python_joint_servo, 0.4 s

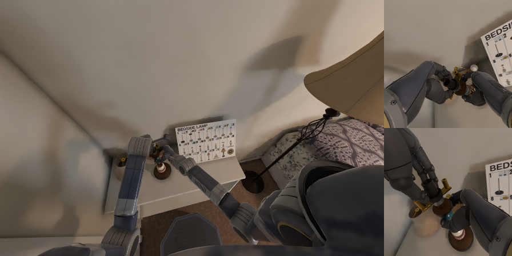R joints -24 6 -7 74 18 -18 48, 491 104 223, 14 80 -58, 98 -18 0, 32, tips 15 22 124, 23 69 125, 6 70 125, -10 43 56, -22 42 51. L joints -12 14 -9 102 -17 -84 30, 491 114 309, 0 0 -100, -98 -20 0, 18, tips 8 -30 123, 25 -66 125, 5 -59 124, -10 -43 55, -22 -41 51. Torso joints 786. Base. Camera 108 -16 902, 62 -15 -77, -23 -97 0
right.servo_j([-0.423, 0.103, -0.128, 1.287, 0.309, -0.312, 0.841])
right.gripper.move(0.032)
right.move_thumb(0.015, 0.022, 0.124)
right.move_index(0.023, 0.069, 0.125)
right.move_middle(0.006, 0.070, 0.125)
right.move_ring(-0.010, 0.043, 0.056)
right.move_little(-0.022, 0.042, 0.051)
left.servo_j([-0.215, 0.240, -0.150, 1.779, -0.301, -1.459, 0.523])
left.gripper.move(0.018)
left.move_thumb(0.008, -0.030, 0.123)
left.move_index(0.025, -0.066, 0.125)
left.move_middle(0.005, -0.059, 0.124)
left.move_ring(-0.010, -0.043, 0.055)
left.move_little(-0.022, -0.041, 0.051)
torso.move(0.786)
base.move(0.000, 0.000, 0.000)

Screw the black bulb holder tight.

right.servo_j([-0.420, 0.101, -0.132, 1.290, 0.320, -0.315, 0.829])
right.gripper.move(0.039)
right.move_thumb(0.015, 0.018, 0.124)
right.move_index(0.023, 0.073, 0.125)
right.move_middle(0.006, 0.074, 0.125)
right.move_ring(-0.011, 0.042, 0.056)
right.move_little(-0.021, 0.041, 0.052)
left.servo_j([-0.220, 0.243, -0.154, 1.773, -0.304, -1.460, 0.532])
left.gripper.move(0.025)
left.move_thumb(0.007, -0.025, 0.123)
left.move_index(0.023, -0.070, 0.125)
left.move_middle(0.004, -0.065, 0.125)
left.move_ring(-0.011, -0.044, 0.055)
left.move_little(-0.021, -0.041, 0.051)
